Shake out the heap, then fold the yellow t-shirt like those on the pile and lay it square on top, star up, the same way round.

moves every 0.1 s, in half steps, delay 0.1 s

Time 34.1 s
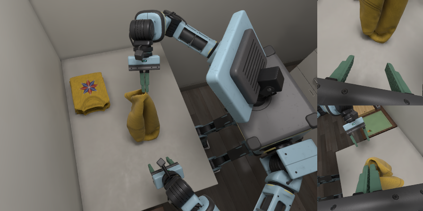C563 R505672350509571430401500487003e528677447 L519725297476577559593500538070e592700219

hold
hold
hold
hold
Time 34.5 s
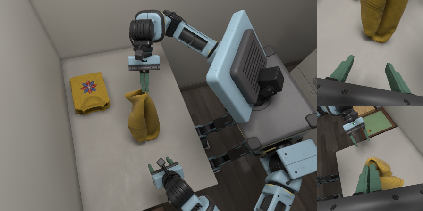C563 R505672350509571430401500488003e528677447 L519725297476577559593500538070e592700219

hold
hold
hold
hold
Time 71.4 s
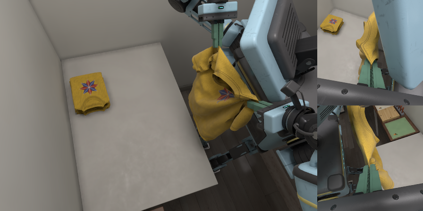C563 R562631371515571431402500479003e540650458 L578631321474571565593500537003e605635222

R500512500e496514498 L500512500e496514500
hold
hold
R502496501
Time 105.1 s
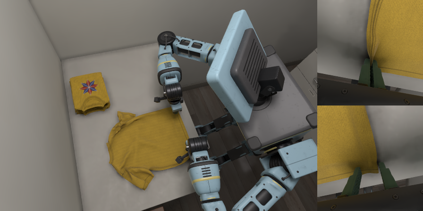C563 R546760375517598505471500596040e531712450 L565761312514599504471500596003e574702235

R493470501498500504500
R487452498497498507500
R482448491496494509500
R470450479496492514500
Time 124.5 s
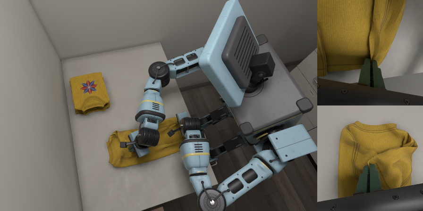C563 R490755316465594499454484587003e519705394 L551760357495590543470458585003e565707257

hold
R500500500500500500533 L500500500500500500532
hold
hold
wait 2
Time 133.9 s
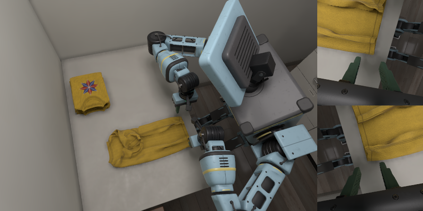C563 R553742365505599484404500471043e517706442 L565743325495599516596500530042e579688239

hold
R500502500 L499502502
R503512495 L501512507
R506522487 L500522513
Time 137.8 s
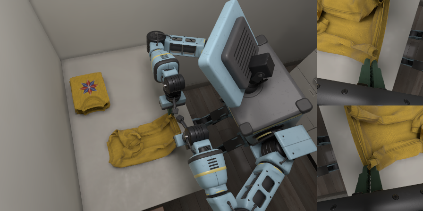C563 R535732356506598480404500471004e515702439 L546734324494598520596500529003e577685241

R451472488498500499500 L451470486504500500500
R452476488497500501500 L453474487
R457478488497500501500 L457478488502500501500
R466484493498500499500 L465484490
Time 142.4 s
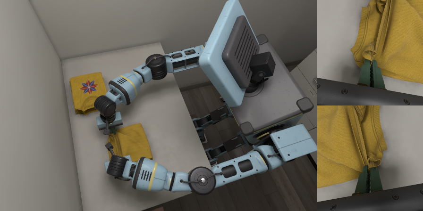C563 R466757336507597475404500471004e516705405 L475759304492596525596500529003e555700275

hold
R498502499500500500526 L498502499500500500527
hold
R500500500 L500500500
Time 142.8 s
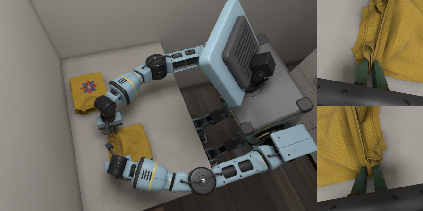C563 R466757336507597475404500471022e516705405 L475759303492597525596501529019e555700275

hold
hold
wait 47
R500496500 L500496500
R496482503 L497482496
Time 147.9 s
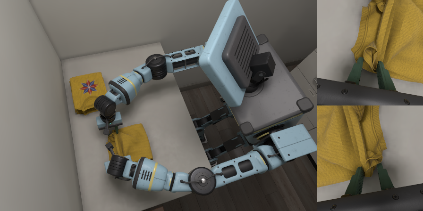C563 R466757336507597475404500471030e516706405 L475759303492597525596501529030e555700275

R493462506 L495464491
R494446508 L501446489496500498500
R500440509503500499500 L510436489495500497500
R516438517506500501500 L526436492488500497500
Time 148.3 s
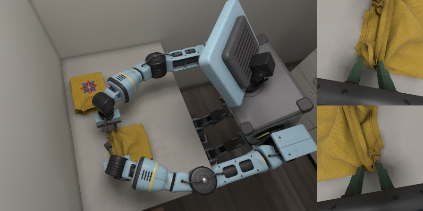C563 R465749337507597475404500471030e515702406 L474751302492597524596500529030e555696274

R530444521506500501500e490476544 L538444494485500495500e514458467
R528458520504500502500e491480542 L536458499488500497500
R522476515504500502500 L526476501493500497500
R513490506503500499500 L513492500
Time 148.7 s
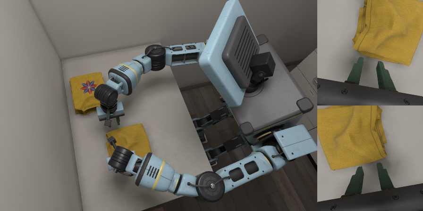C563 R470737342506598479404499471030e514697413 L481739301494599515596501529030e557688268

hold
hold
L500500500
B502500500
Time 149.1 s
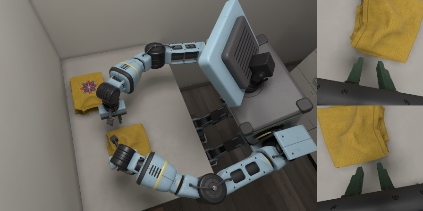C563 R471736342506598480404500471030e514696415 L483738301496599514596500529030e558688267

B511499500
B525498500
B535496500
B536496501
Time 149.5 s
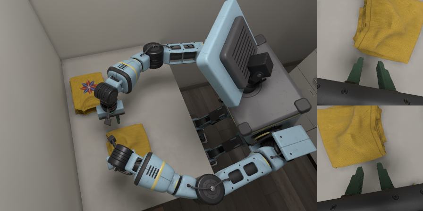C563 R467735341506598480404500470030e509696414 L479737300495599514596501529030e553688265

B526497501
hold
hold
hold
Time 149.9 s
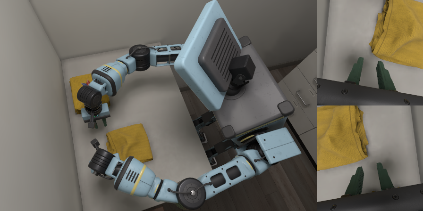C563 R454737339507598481404501470030e497696411 L466739297496599514596499529030e542688263

hold
hold
hold
hold
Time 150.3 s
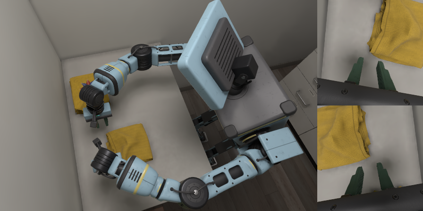C563 R456736339506598480405500470030e498696411 L467738297496599514596500529030e543688263

hold
hold
R503508493503500499526 L500510504499500497526
R509518486506500496500 L499520511498500495500
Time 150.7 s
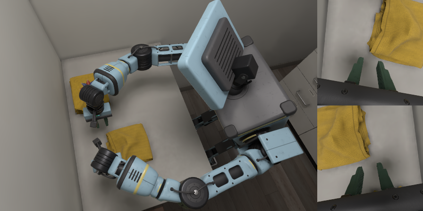C563 R456736339506598480404500470030e498696411 L467738297496599514596500529030e543688263

R510528483509500495500 L498528513495500491500
R511532481509500495500 L498534514494500488500
R513536482510498494500 L499538515494502488500
R511538485512498494500 L501540512496502489500
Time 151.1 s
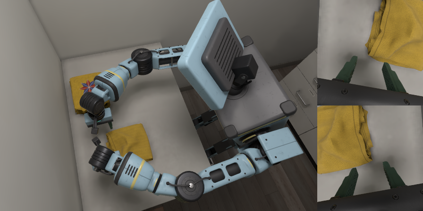C563 R458742335509599486405505471056e499698405 L467744300502599511595495530056e540690270

R507540490511500496500 L502540505497500492500
R504540495505500498500 L501540503497500496500
R504542497 L501542503
R503544499 L503542504
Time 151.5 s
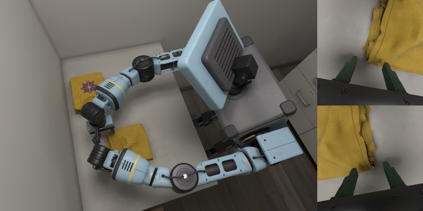C563 R460750333513599493405510470056e501701398 L468753302508599508595490529056e538695276

R503540499 L501540503
R501536498 L500534500
R500528500 L499526502
R502520501 L500518500
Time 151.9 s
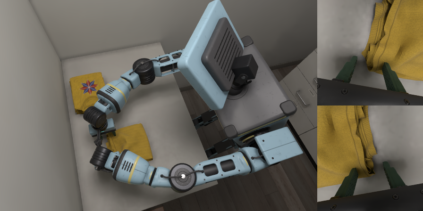C563 R460759333513599493405510470056e502705397 L468761302508599508595490529056e538700277

R500510500 L500510500
hold
R500506500502500501500
hold
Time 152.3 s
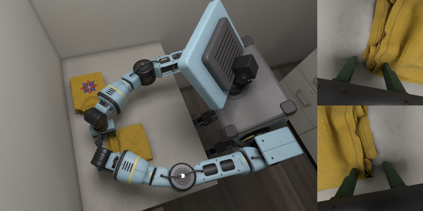C563 R460761333513599492405510470056e502707397 L468764302508599508595490529056e538701278

hold
R509508504500500500470 L510506502500500500470
R519510507 L519508507e507496472
R515510505 L515506505
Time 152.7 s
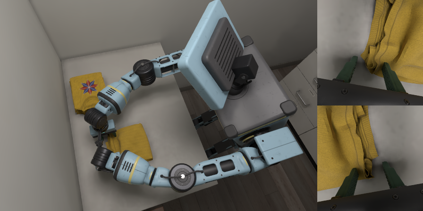C563 R461761333514599493405511470048e502707398 L469764303508599508595490529049e538701276

L504508500
R497512501499500502497 L496508498500500500497
hold
L498508499
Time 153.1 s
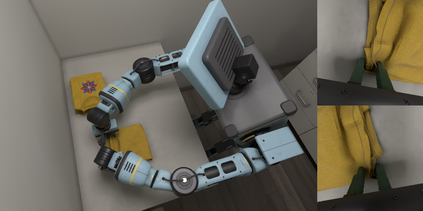C563 R463761334513599493405511470025e501707401 L471764303508599509595489529025e539700274

hold
hold
R504512502509500486490 L504508500500500496490
R509510504512498475490 L512508503501500494490
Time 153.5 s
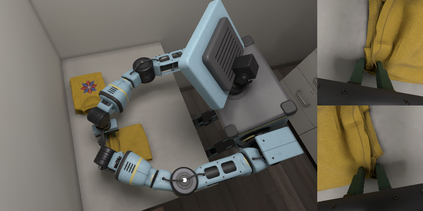C563 R463761334513599493405511470025e501708401 L471764303508599509595489529025e539700273

R508508502509498482492 L508508502500500496492
R505508503503500493492 L504508500501500498492
L502508501500500500494
L502508501500500500495
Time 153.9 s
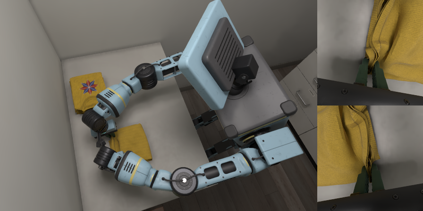C563 R465761334526597498408524470008e504706391 L473763304511599509595486529011e539700273

R500508500502500501500
hold
R500508500
hold
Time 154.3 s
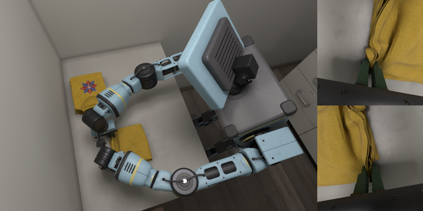C563 R465761334526597499408524470008e504706391 L473763304511599510595487528008e539700273

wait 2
R498502499497500507500 L500496500498500504500
R498494499494500513500e484498548 L503482499496498509500
R500480500489502519500 L504464500495498515500
R503464499486502524500 L508448502493500519500
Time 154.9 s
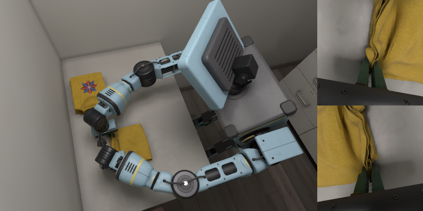C563 R465761334521598497407519470007e502706396 L473761304508599508595490529007e540699270

R508452502487502523500 L514440504496500514500
R514444504490500517500 L519440507
R523436507494500508500 L523442507500500500500e509464482
R530430507 L527446508e511466481
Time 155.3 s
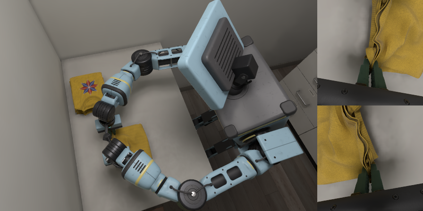C563 R467751335505599487405501470007e499704411 L476749305498600505596500530007e543692262

R527440508 L523456507e509476486
R522458506 L515470505e505482494
R512482503 L505488503
L502498501
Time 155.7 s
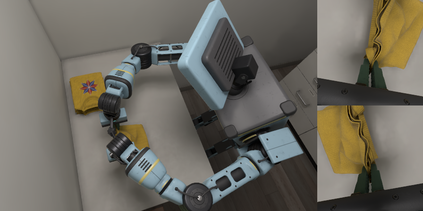C563 R473738337504599487405500470007e498698415 L481740306498600505596500529007e545686259

R500502500
hold
hold
hold
R502486501 L505486503
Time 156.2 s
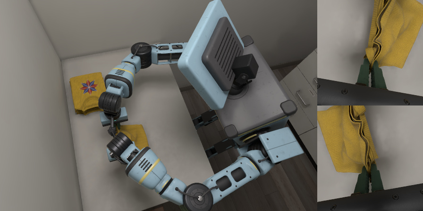C563 R473737337504599487405500470007e498698416 L481739306499600505596500529007e545686259

R506470501 L514470504
R510456502 L518456504
R512448503 L519448507
R512444503 L515442505
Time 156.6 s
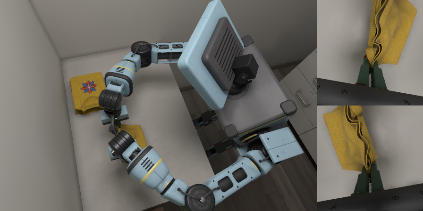C563 R474731337504599487405500470007e498695416 L483734307499600505596500529007e546683257

R510438502500502500500 L510440502
R511436501497506501500 L503434499496506500500
R511434501496512503500e500464504 L498432499490512502500e500454518
R511434501495516502500e501462503 L495432497489516504500
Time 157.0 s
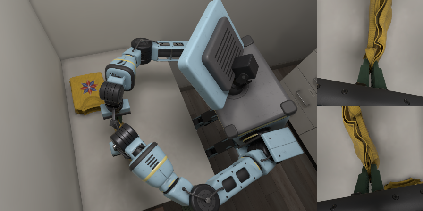C563 R477718338503599486404499472007e498689416 L486720307498600504596500528007e547677258

R510438498495518502500e503466504 L492438494489518504500
R507452494494518504500 L487452494488518506500
R503466493494518504500 L486468493488518507500
R499472493493520506500 L481474493489520508500
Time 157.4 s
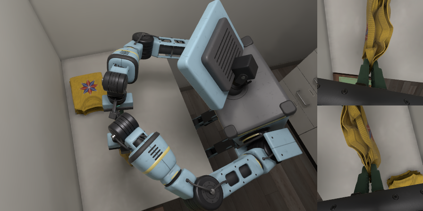C563 R479705337499598482401496485007e498682417 L484707306495600496599506515007e547669263

R500478491493522506500 L479480492489522508500
R498482490493522506500 L478480490489522508500
R496482489493522506500 L475482488489520508500
R497484488490522506500 L472486489489520508500
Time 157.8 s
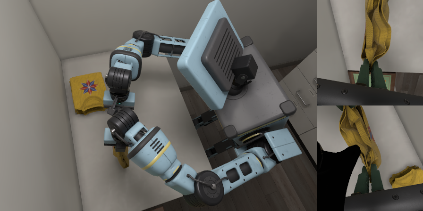C563 R479700336492597478400492501007e498680417 L479702305487599489599512498006e546665265

R499486488490520506500 L471488491489520508500
R496488489493522506500 L471488491489520508500
R497490488493522506500 L474492490491522509500
R498496486493522506500 L474494490491522509500
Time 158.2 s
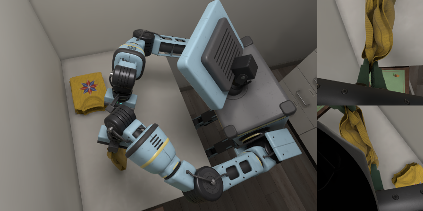C563 R478697333484595473402488519007e499679417 L473699302480597484597517482006e546664268

R497498488495522506500 L474496490493520510500
R495496487497522507500 L475498492495520511500e503496493
R496496485497522507500 L473498492495522511500
R497496483496522509500 L473498492495522511500
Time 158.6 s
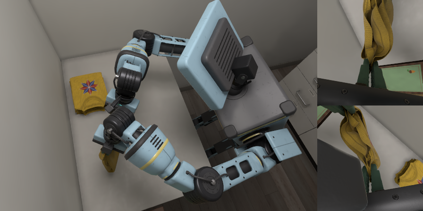C563 R477696330475593473408485536007e499678415 L467698300470594483591523465006e546664267

R495498482498522510500 L473498492495522511500
R493498481498522508500 L473498492497522512500
R492498480497522507500 L475498492497522512500
R492498479497522507500 L475498492495522511500
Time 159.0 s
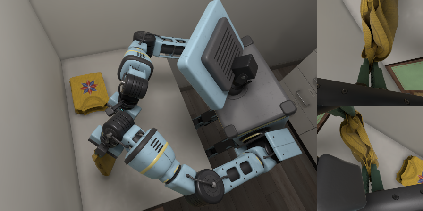C563 R476696326465590476416481551007e499676411 L461697299460590486581529450006e547665265

R493498481497522507500e507482477 L474498494495522511500
R493498481498520508500e508482475 L475498492496520509500
R495496482497516505500e506492474 L478498494498516510500
R496498485498512504500 L484500497498512508500
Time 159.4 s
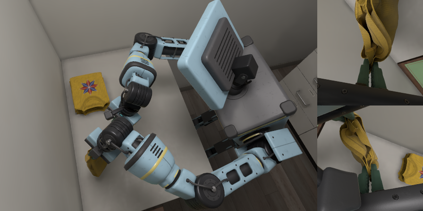C563 R475695322456588481427478565007e501673406 L455697297451587490570532436006e547667263

R495500491498510504500 L488500497498510504500
L493500497499506502500
R500500500 L498500499
hold
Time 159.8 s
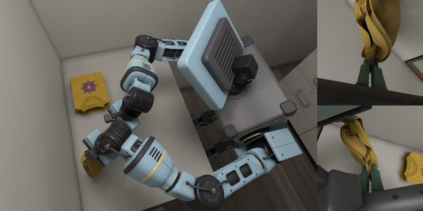C563 R474695319453587483432477570007e501673403 L453697296447585493564534431006e547668262

hold
hold
hold
hold
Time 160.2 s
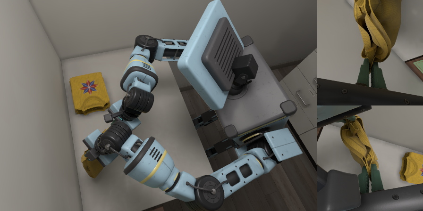C563 R474695319453587483432477570007e501673403 L453697296447585493563534431006e547668262

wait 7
B501499495
B503497484
B505494469
B508491456
